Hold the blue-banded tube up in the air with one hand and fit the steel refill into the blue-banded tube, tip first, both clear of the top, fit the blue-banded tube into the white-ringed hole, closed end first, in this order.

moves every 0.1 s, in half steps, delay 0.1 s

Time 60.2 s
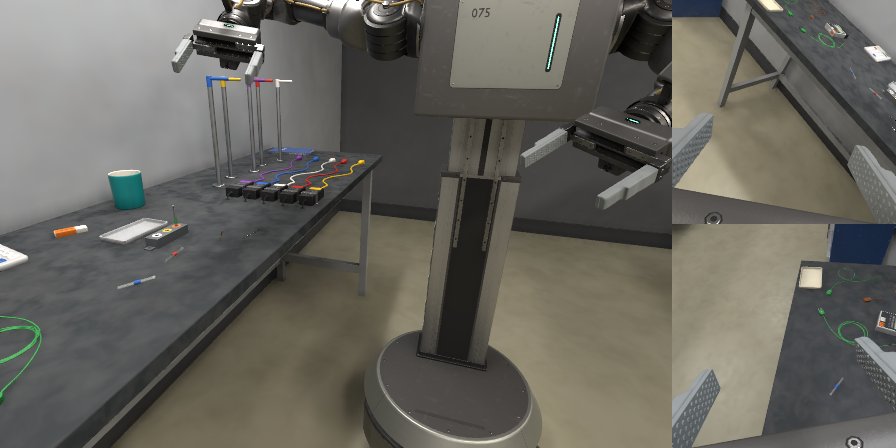C520 R449495413492553416401486501110e454444533 L575527365415547476462476589110e689523374

hold
R497504499502504499500
R494510496503512497488
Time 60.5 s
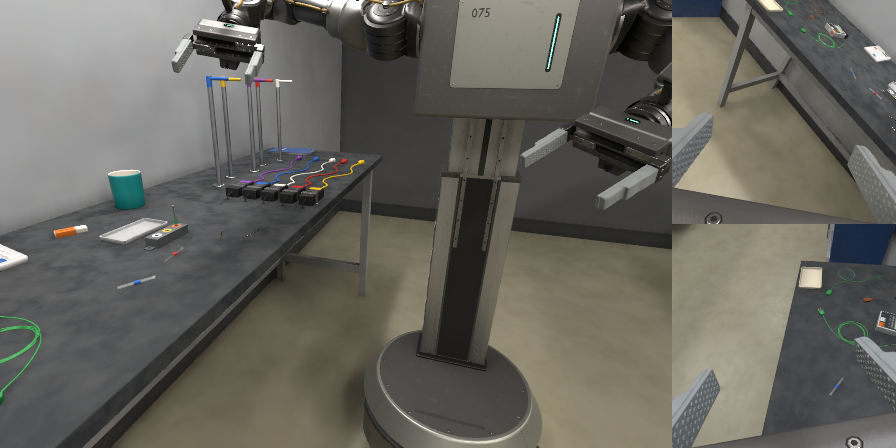C520 R449495413491554416401486502110e453444533 L575527365415547476462476589110e689523374

R483528489505524492500
R471550479508536488489
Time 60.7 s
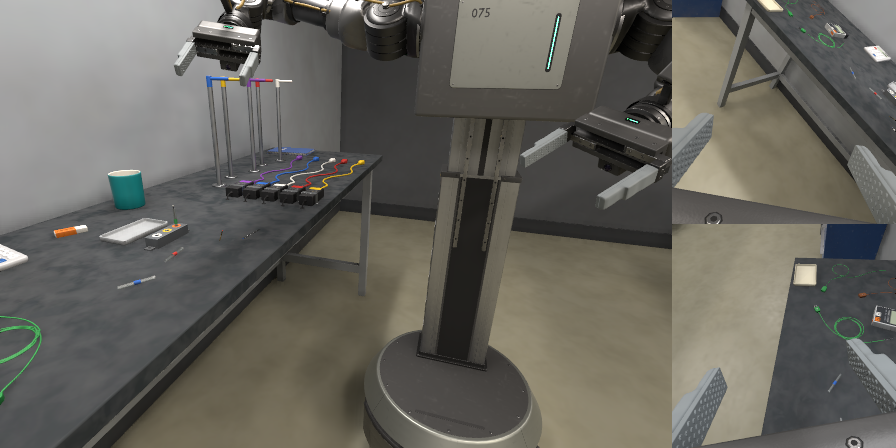C520 R448498412486555418401488509098e452445530 L575527365415547476462476589110e689523374

R459572471510540488500
R452588463511540489490
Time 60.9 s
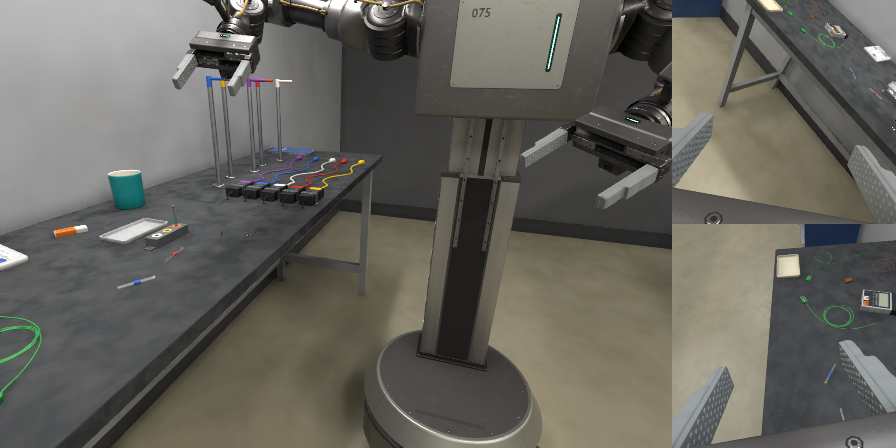C520 R444505409477559423403492523087e447450523 L575527365415547476462476589110e689523374

R448596460511538489500
R448600460509536490489
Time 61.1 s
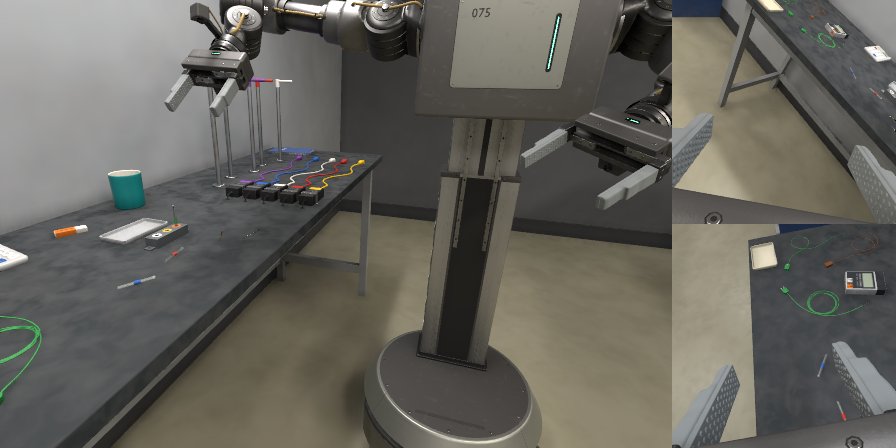C520 R438515405470563429407495535077e442459514 L575527365415547476462476589110e689523374

R451600461507532491500
R452600463507530491489
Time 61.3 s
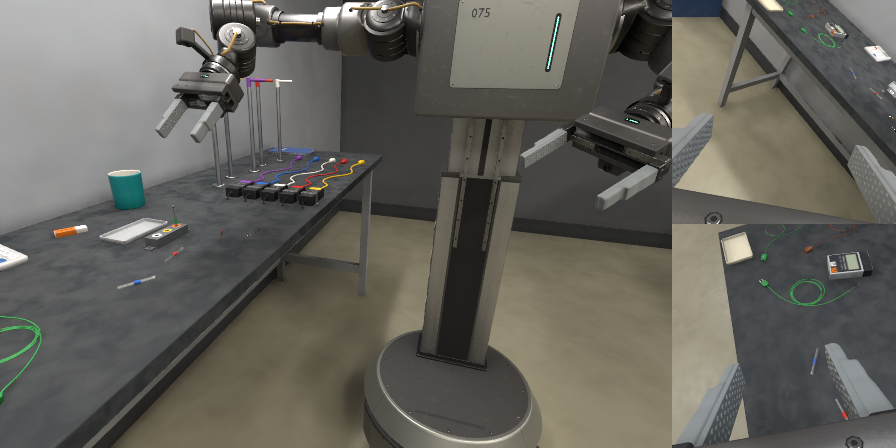C520 R433525401464566434411497546066e439469506 L574527365415547476462476589110e689523374

R452602463508530493500
R454602462510530492496
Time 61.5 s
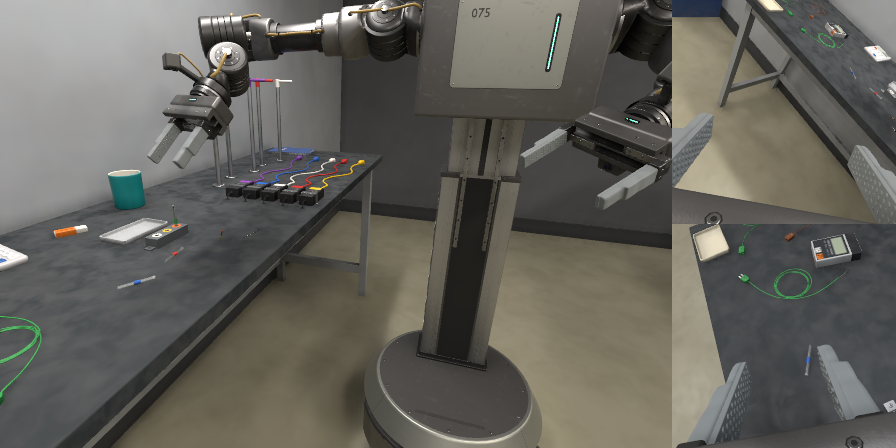C520 R428535397460569440416499555054e438479499 L575527365415547476462476589110e689523374

R456604463510532492500
R457604465509532490500
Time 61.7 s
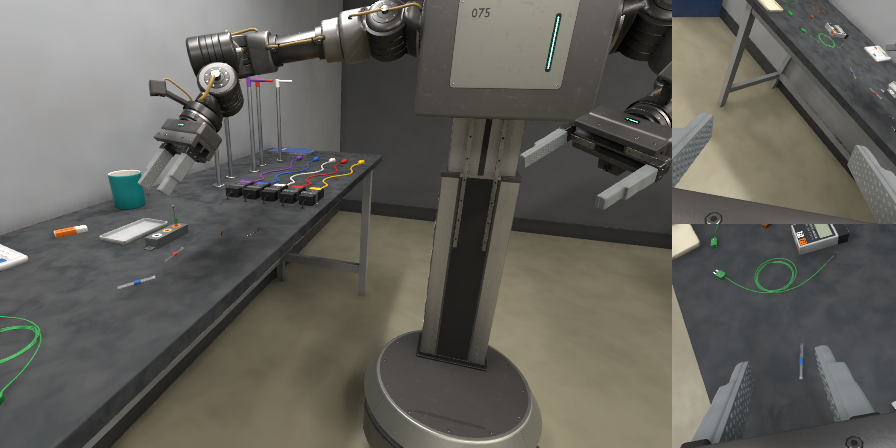C520 R423546393456572447423499564050e439489491 L575527365415547476462476589110e689523374

R461602470508528493500
R467596474504522494500
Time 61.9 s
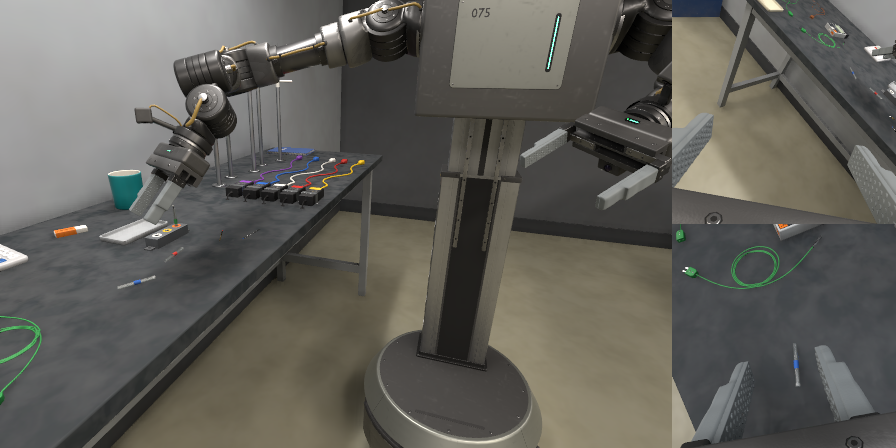C520 R419557389453575454430500571050e441497484 L575527365415547476462476589110e689523374

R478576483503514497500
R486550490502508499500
